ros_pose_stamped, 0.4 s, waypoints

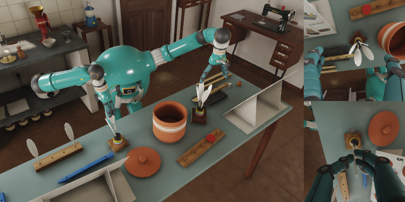R 452 -201 218, 12 13 -98, 98 16 14, 0, tips 0 -8 145, 12 6 146, -12 7 146. L 505 352 317, -1 0 -100, 0 -100 0, 126, tips 0 75 145, 12 -74 147, -12 -74 147. Base. Camera 1309 -354 1007, -70 31 -64, 40 92 0
right_pose: {position: {x: 0.4521, y: -0.2015, z: 0.2178}, orientation: {x: 0.641, y: 0.763, z: 0.088, w: 0.005}}
right_gripper: {position: 0.0000}
right_thumb: {thumb_x: 0.0000, thumb_y: -0.0082, thumb_z: 0.1447}
right_index: {index_x: 0.0115, index_y: 0.0064, index_z: 0.1460}
right_middle: {middle_x: -0.0115, middle_y: 0.0069, middle_z: 0.1463}
left_pose: {position: {x: 0.5051, y: 0.3524, z: 0.3175}, orientation: {x: -1.000, y: -0.001, z: 0.003, w: 0.002}}
left_gripper: {position: 0.1261}
left_thumb: {thumb_x: 0.0000, thumb_y: 0.0751, thumb_z: 0.1454}
left_index: {index_x: 0.0115, index_y: -0.0741, index_z: 0.1465}
left_middle: {middle_x: -0.0115, middle_y: -0.0741, middle_z: 0.1465}
base: {forward: 0.0000, left: 0.0000, turn_left: 0.000}

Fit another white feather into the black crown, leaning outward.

right_pose: {position: {x: 0.4543, y: -0.2004, z: 0.2140}, orientation: {x: 0.640, y: 0.763, z: 0.091, w: 0.006}}
right_thumb: {thumb_x: 0.0000, thumb_y: 0.0014, thumb_z: 0.1398}
right_index: {index_x: 0.0115, index_y: 0.0000, index_z: 0.1429}
right_middle: {middle_x: -0.0115, middle_y: -0.0008, middle_z: 0.1432}
left_pose: {position: {x: 0.5048, y: 0.3521, z: 0.3177}, orientation: {x: -1.000, y: 0.000, z: 0.000, w: 0.000}}
base: {forward: 0.0001, left: 0.0002, turn_left: 0.000}
